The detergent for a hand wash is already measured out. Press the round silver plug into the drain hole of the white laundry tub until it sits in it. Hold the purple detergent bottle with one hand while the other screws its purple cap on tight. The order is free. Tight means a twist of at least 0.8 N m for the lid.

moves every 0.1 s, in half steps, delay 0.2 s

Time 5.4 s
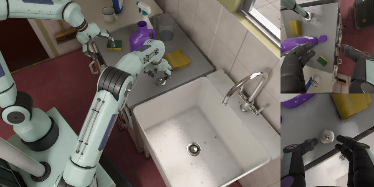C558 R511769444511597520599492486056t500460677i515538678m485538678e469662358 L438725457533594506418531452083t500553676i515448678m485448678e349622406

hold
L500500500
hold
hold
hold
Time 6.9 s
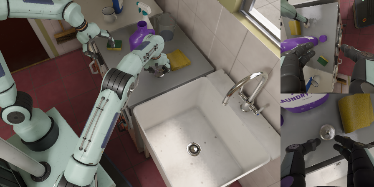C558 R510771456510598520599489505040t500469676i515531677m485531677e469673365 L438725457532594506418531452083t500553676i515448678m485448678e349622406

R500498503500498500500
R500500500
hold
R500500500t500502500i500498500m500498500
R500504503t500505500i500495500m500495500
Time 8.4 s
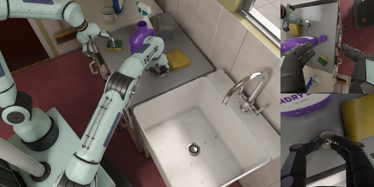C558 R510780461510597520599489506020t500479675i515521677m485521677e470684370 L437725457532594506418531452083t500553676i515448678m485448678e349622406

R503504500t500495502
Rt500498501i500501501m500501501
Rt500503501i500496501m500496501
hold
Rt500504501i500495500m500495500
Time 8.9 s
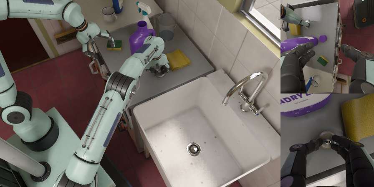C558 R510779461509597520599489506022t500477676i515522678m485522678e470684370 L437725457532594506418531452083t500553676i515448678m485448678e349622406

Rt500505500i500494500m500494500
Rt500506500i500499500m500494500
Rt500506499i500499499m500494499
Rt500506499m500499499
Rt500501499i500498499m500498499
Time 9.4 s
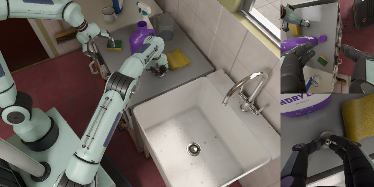C558 R510779461509597520599489506013t500482677i515518679m485516679e470684370 L437725457532594506418531452083t500553676i515448678m485448678e349622406

Rt500509496i500492497m500491497
Rt500517492i500485495m500484494
Rt500524488i500481492m500480491
Rt500523489i500483493
hold
hold
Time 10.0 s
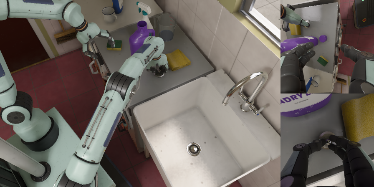C558 R510780461510597520599489506007t500485676i515514677m485514678e470684370 L437725457532594506418531452083t500553676i515448678m485448678e349622406

R504494495 L502502501502502501500
R507484488 L506506502503506503500
R515466478 L513512506503512505500
R521450471 L518518509504518508500
R532440457500502500500 L524526512504524511500
R543436443500504500500 L530530514506528512500
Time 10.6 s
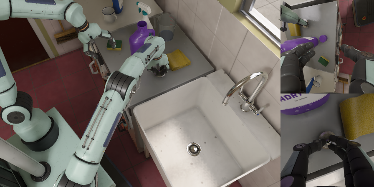C558 R513775458510597520599489506006t500485676i515514677m485514678e471677366 L439727458530595506414530458083t500554676i515448678m485448678e355623408

R555446434499506502500 L532532515506532512500
R563462428499510502500 L532534515506532512500
R570484425497512500500 L532536518506532512500
R573496425497514500500 L532534515506532512500
R573508425499516502500 L532536515504532514500
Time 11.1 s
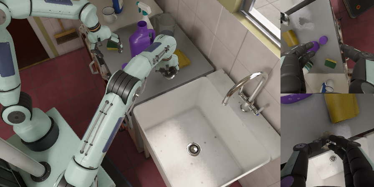C558 R527761441511597520599489500006t500485676i515514677m485514678e478664354 L447736462520598503403520486083t500554676i515448678m485448678e371628414

R572514427500518500500 L532540515503532512500e565530518
R562522426498524499500 L533544516503532512500
R548530428497528500500 L532546518501532511500
R533552439500528500500 L530552517501532511500
R522576451500524500500 L529558515500530510500
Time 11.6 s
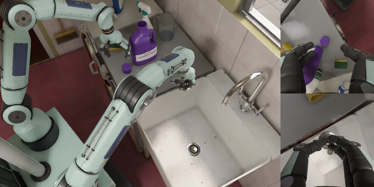C558 R544765423514598517598489485006t500485676i515514677m485514678e484661346 L455746466509600501401509513083t500554676i515448678m485448678e385634419

R518592458498518499500 L524562512499524507500
R520594465498514499500 L515564510501518506500
R519596469500510500500 L507556503
R522596469500508500500 L504544501
R523598468501508498500 L500528500
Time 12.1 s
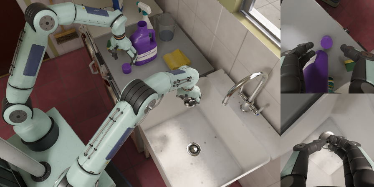C558 R551787409517598513593489464006t500485676i515514677m485514678e491670347 L461763470500600500408500539083t500554676i515448678m485448678e400648426

R524598470501508498500 L498518499500500500500
R522598469501506498500 L498508499
R523596472501506498500
R523594472501506498500
R520592472501506498500
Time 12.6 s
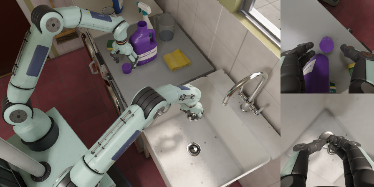C558 R558815400518598512590489458006t500485676i515514677m485514678e499687349 L462769470500600500408500539083t500554676i515448678m485448678e401650428

R518582474500506500500
R518570478500506500500
R514556483501504498500
R510544488 L500500500
R506528492501502498500
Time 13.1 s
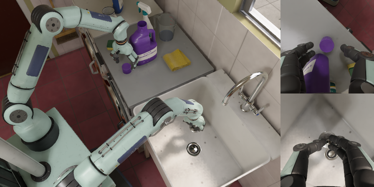C558 R563835394518598511588489453006t500485676i515514677m485514678e503702349 L462769470500600500408500539083t500554676i515448678m485448678e401650428

R502518494
R503506497
hold
hold
Ri500485494m500480491
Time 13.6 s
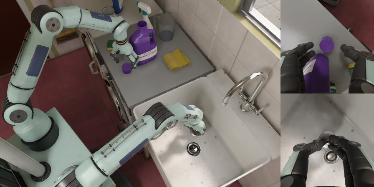C558 R564843392519597512587489452006t500485676i515514677m485514678e505708348 L462769470500600500408500539083t500554676i515448678m485448678e401650428

Lt500498501i500502500m500502500
R498500493 L500504500t500495501i500505500m500505500
R495502481 L500510500t500495500
R493508461 L500518500t500495500i500505500m500505500
R491512444 L498526499t500497499
R488516426 L498530499t500490499i500508499m500508499
R487522418 L498532499t500499500i500501500m500501500
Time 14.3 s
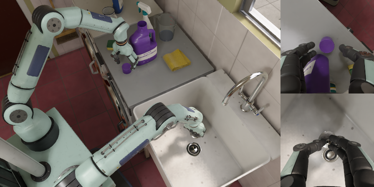C558 R563844386520597512587488452006t500485676i515514677m485514678e507705345 L462772470500600500408500539072t500548677i515453678m485453678e402651428

R486528428 L498528499
R489530443 L499522502
R494526469 L499514502i500499500m500499500
R498522490 L499508502
R498520499
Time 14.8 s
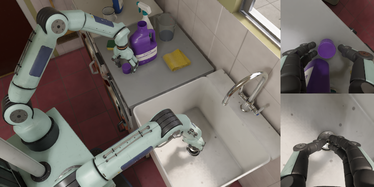C558 R560850369520597512587488452006t500485676i515514677m485514678e512704338 L462779470500600500408500539068t500546677i515455678m485455678e404654430

R501518498 L500500500
R500518500
R498520499
R498528499
R498534499i500484493m500481492
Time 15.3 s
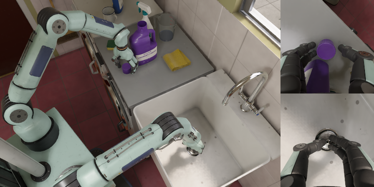C558 R560855368520597512587488452006t500486675i515515677m485514678e512708337 L461780470500600500408500539069t500546677i515455678m485455678e404655430

R500536497
hold
hold
hold
hold
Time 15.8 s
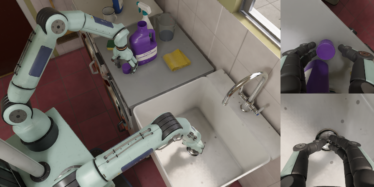C558 R560855368519597512587489452006t500486675i515515677m485514677e512709337 L461780470500600500408500539069t500546677i515455678m485455678e405655430

L507502501
L509502502
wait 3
R500528497t500512495i500491496m500489496 Lt500497500i500503500m500503500
R500522497t500501500i500499500m500499500 Lt500495500i500505500m500505500
R500516497t500499500i500501500m500501500 Lt500495500i500505500m500505500
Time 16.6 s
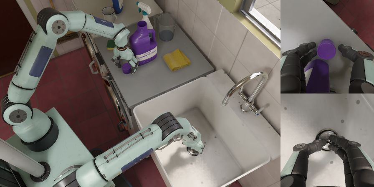C558 R560855368519598512587489452006t500486675i515515677m485514677e512709337 L462780470500600500408500539068t500545677i515455678m485455678e405655430

R500512497 Lt500495500i500505500m500505500
R500510497t500499500m500501500 Lt500495500i500505500m500505500
Rt500498501i500501500m500501501 Lt500495500i500505500m500505500
R500508497t500494501i500504500m500505501 Lt500495500i500506500m500506500
R500504497t500487502i500510500m500511501 Lt500499500i500506500m500501500
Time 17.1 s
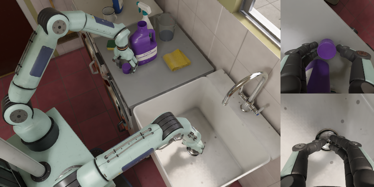C558 R560855368519597512587489452009t500485674i515517678m485516676e512709337 L462780470500600500408500539054t500538677i515462678m485462678e405655430

R497496497t500480503i500514500m500517502 Lt500495499i500503499m500504499
R493486497t500475503i500514500m500519501 Lt500485496i500509497m500510497
R490468497501500498500t500474501i500511500 Lt500476492i500516495m500517495
R491448498504500498500t500486500i500510500m500509500 L498498499t500474492i500519495m500519495
R489428501511500496500i500510500m500508500 L498492493t500475492m500520495
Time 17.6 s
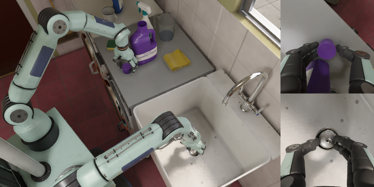C558 R559852367520597512587488452053t500459677i515533678m485535678e512704337 L462780470500600500408500539048t500536676i515466678m485465678e405655430

R486414504518500491500t500497500i500511500m500509500 L498484486
R485408506524498489500t500494500i500511500m500511500 L497470475i500519495
R484406510528498487500t500491500i500511500m500511500e508422432 L496456463
R486410512530498485500t500490500i500511500m500512500e507432431 L498436455
R485412516531498487500t500489500i500512500m500512500e508446427 L499422453
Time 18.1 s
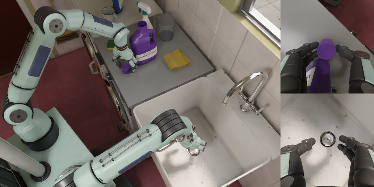C558 R556831368527593526586489451076t500449676i515548678m485548678e512687329 L461775466500600500408500539048t500535676i515466678m485465678e403652428

R483414517533498488500t500489500i500512500m500512500e508456419 L506410464500492500500
R480416522534496489500t500491500i500510500m500510500e509464418 L513404477500482500500
R476416527535496492500 L520402498500474500500
R473416530533496493500 L527404514500466500500
R468418533535494495500 L535408523498462499500
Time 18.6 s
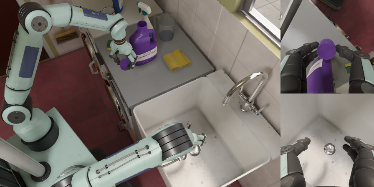C558 R550804375537575555586494450110t500433677i515565678m485566678e514669306 L464749457501600501404500528048t500535676i515466678m485465678e395638417

R466420537535494498500 L540412527500462497500
R463424537534494499500 L546416529501462498500
R460426540533492501500 L549418532501462498500
R459428542533492501500e502500466 L549422534501464498500
R458432543532492502500 L549426532501464498500
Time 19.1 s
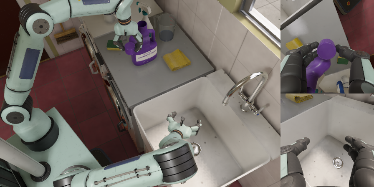C558 R542784384536556574588505453111t500432677i515566678m485566678e514666293 L474727463502600502400502495048t500535676i515466678m485465678e399638414

R454436548529494503500 L543436529500462497500
R452438551527498501500 L538444526501462496500
R443444555521500499500 L530456524501462498500
R438450558516502500500 L523466519500462497500
R434460563510506500500 L517478514500462497500
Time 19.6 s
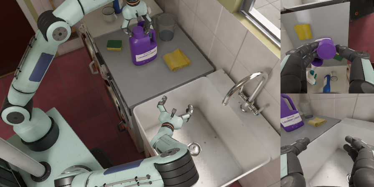C558 R529765397532535588590517460111t500432677i515566678m485566678e514666288 L485708471504600503408505461048t500535676i515466678m485465678e411648416

R432466566507508501500e488496572 L510488510498462499500
R431474567503512500500 L506494505498454499500
R429484566496516499500 L502500501498442499500
R432492563493518499500 L500500500497430497500
R433494561491518498500 L500500500497422497500
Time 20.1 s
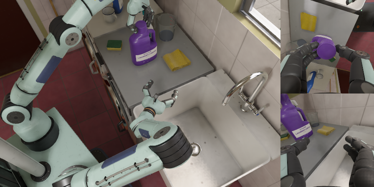C558 R509755416541531586586519452111t500432677i515566678m485567678e510664309 L489704473504600504436505423048t500535676i515466678m485465678e418656418

R436498561491518498500 L499500502497418497500
R434498563491520498500 L500502500498414496500
R432498563491520498500 L500500500498412496500
R430498565493520497500 L500498500495412496500
R433500564493520497500 L500500500495414496500
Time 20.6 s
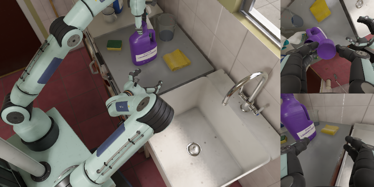C558 R491754433555536575577514437111t500432677i515566678m485567678e497665337 L489704473504600504509504400048t500535676i515466678m485465678e419656416

R432500563493520497500 L500500500497414497500
R430498562494522495500 L498498499497412497500
R433498564495522493500e409528581 L500500500497412497500
R435498566495520493500e411534572 L500502500497412497500
R442500566495518493500e413536564 L500500500497412497500
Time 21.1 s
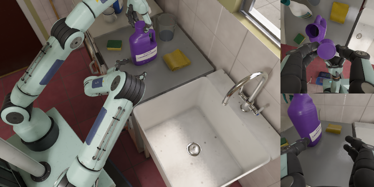C558 R473754450570537561563506423111t500432677i515566678m485567678e473670361 L488704473504600503579499439048t500535676i515466678m485465678e421657415

R446498567498516493500e415542558 L500498497498414496500
R457500566499514494500e426546548 L500500500498414496500
R471500562498510496500e442544538 L500500500495412496500
R487498554500506497500e460540527 L502500501495412496500e513512493
R501498544501502498500 L500500500497412497500
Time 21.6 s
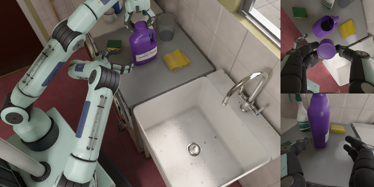C558 R461754466580535549552501415111t500432677i515566678m485567678e455679374 L488704474504600504599496509048t500535676i515466678m485465678e422657413

R509500533501500498500 L501500498497416497500
R512498523 L501498498497432497500
R507500513 L500500500498450499500
R505500507 L500500500500474500500
L500500497500492500500
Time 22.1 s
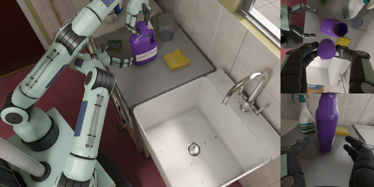C558 R462754476582534547550500413111t500432677i515566678m485567678e449687379 L489704474504600504565494576048t500535676i515466678m485465678e425660411

hold
hold
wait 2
L497500500
L494498501
hold
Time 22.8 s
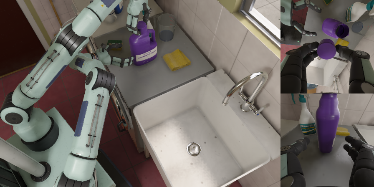C558 R462754476581534547550500413111t500432677i515566678m485567678e449687379 L488704473504600504562495578048t500535676i515466678m485465678e425659410

hold
hold
R505500504t500502500i500498500m500498500
R514502508
R527504517500502500500t500501500
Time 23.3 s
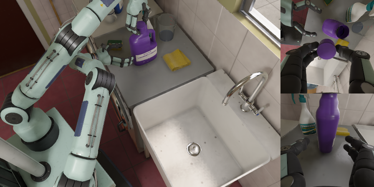C558 R462754476581534547550500413111t500433677i515566678m485567678e449687379 L488704473504600504562494578048t500535676i515466678m485465678e425659410

R541506525
R553510533
R559512535500500500500
R559508532e520532503
R552506528500500500500
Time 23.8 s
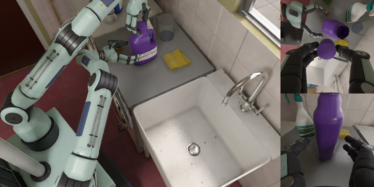C558 R473756483582534546549500413108t500434676i515564678m485565678e451692379 L488704473504600504562494578048t500535676i515466678m485465678e425659410

R544506522
R532506518
R521502512
R512500507
R507500503
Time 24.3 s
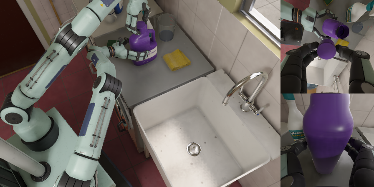C558 R485757489582534545548499412108t500434676i515564678m485565678e454699380 L488704473504600504562494578048t500535676i515466678m485465678e425659410

hold
R500500500
hold
Rt500501500i500498500m500499500
Rt500504500i500495500m500496500
Ri500495500
Rt500504500i500495500m500495500
Ri500495500m500495500
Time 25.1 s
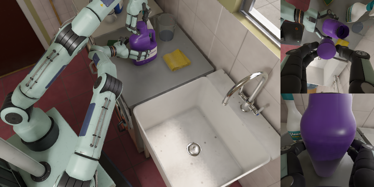C558 R486757490582534546549500413105t500435676i515563678m485564678e454700380 L488704473504600504562495578048t500535676i515466678m485465678e425659410

Rt500502500i500495500m500495500
Rt500502500i500495500m500495500
Rt500503500i500495500m500495500
Rt500504500i500495500m500495500
Rt500504500i500500501m500495500
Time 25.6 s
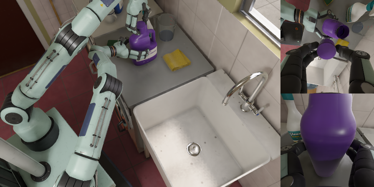C558 R486758490582534546549500413093t500440676i515555678m485556678e454700380 L488704473504600504562495578048t500535676i515466678m485465678e425659410

Rt500499500i500501500m500495500
Rt500504500i500496500m500497500
Rt500514499i500488499m500490499
Rt500525498i500481498m500483498
Rt500527497i500480498m500480498
Rt500528496i500478497m500478497
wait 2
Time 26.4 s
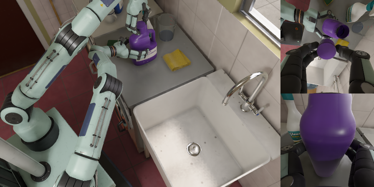C558 R486758490582534546549500413085t500444676i515552678m485551678e454700380 L488704473504600504562495578048t500535676i515466678m485465678e425659410

R497494497
R493488492
R481484482
R470484471
R459490465
R458496463
R464502468
